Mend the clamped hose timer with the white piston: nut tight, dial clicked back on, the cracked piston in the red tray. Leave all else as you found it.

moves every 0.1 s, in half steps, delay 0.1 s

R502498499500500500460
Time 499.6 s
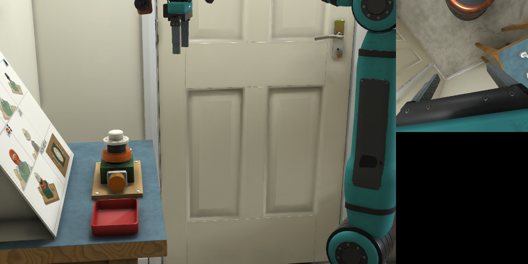C517 R489567654500600500482500402110

R499498488501498502460
R495498474502498503460
R489500443504494505461
R482504411505490509500
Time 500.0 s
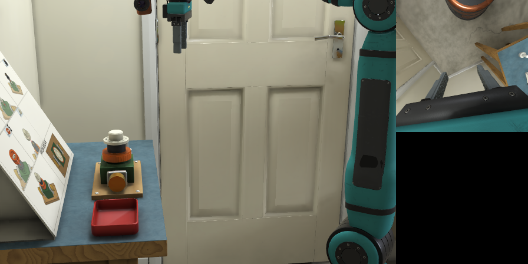C517 R489567652499600501483500401058

R474508381505486514500
R469512365507486515500
R467512356505484516500
R466514354503484518500
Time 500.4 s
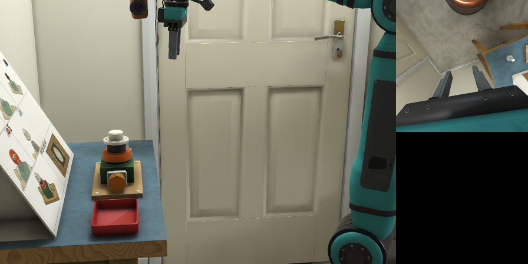C517 R484569634493600504490503401048

R466516354502484519500
R467518353502484519500
R467518353499484518500
R466518352499484518500
